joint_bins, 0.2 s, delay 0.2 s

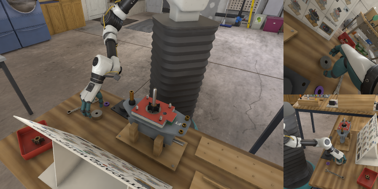R joints -25 44 89 6 -42 68, 302 -554 42, 0 0 -100, 71 -70 0, 65, tips 15 7 124, 24 87 125, 6 87 125, -10 40 66, -21 39 59. Torso joints 450. Base. Camera 891 -458 562, -77 18 -61, 21 98 1

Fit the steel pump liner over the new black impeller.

132 123 122 126 131 124 172 128 128 128 128 128 128 128 128 128 128 128 128 128 128 128 128 128 128 128
